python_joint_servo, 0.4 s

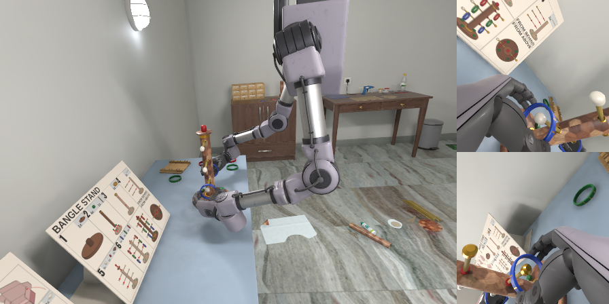R joints 12 8 58 96 -73 -5, 445 -83 861, -28 96 2, 92 28 -26, 63, tips 15 9 124, 24 86 125, 5 87 125, -12 43 55, -28 40 51. L joints -18 11 89 112 -39 -7, 384 127 860, 27 -96 1, -93 -26 26, 63, tips 15 -7 124, 24 -84 125, 5 -85 125, -12 -43 56, -28 -40 52. Torso joints 564. Base. Camera 6 952 1380, 30 -88 -36, -95 -29 -7
right.servo_j([0.211, 0.141, 1.017, 1.669, -1.281, -0.084])
right.gripper.move(0.063)
right.move_thumb(0.015, 0.009, 0.124)
right.move_index(0.024, 0.086, 0.125)
right.move_middle(0.005, 0.087, 0.125)
right.move_ring(-0.012, 0.043, 0.055)
right.move_little(-0.028, 0.040, 0.051)
left.servo_j([-0.309, 0.198, 1.555, 1.947, -0.674, -0.119])
left.gripper.move(0.063)
left.move_thumb(0.015, -0.007, 0.124)
left.move_index(0.024, -0.084, 0.125)
left.move_middle(0.005, -0.085, 0.125)
left.move_ring(-0.012, -0.043, 0.056)
left.move_little(-0.028, -0.040, 0.052)
torso.move(0.564)
base.move(0.000, 0.000, 0.000)

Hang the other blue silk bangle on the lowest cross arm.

right.servo_j([0.192, 0.085, 1.022, 1.626, -1.250, -0.107])
right.gripper.move(0.048)
right.move_thumb(0.017, 0.021, 0.124)
right.move_index(0.023, 0.079, 0.125)
right.move_middle(0.005, 0.080, 0.124)
right.move_ring(-0.012, 0.042, 0.056)
right.move_little(-0.027, 0.040, 0.051)
left.servo_j([-0.274, 0.112, 1.516, 1.863, -0.677, -0.123])
left.gripper.move(0.048)
left.move_thumb(0.015, -0.019, 0.124)
left.move_index(0.024, -0.078, 0.125)
left.move_middle(0.005, -0.079, 0.124)
left.move_little(-0.027, -0.040, 0.053)
